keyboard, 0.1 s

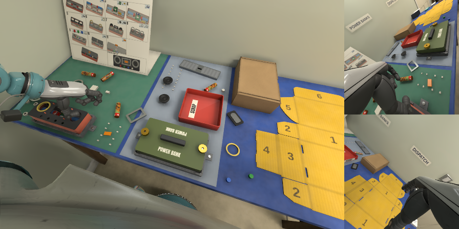R 500 157 2, 0 100 0, 31 0 95, 96, tips 15 -12 123, 21 106 124, 4 106 125. L -276 388 268, 4 100 -4, -78 1 -63, 30, tips 16 -16 107, 16 -78 108, 6 -44 74. Base. Head 18 57. Camera 470, 0 84 55, 100 0 0

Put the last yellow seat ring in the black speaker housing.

L> d23 s5 e4 x1
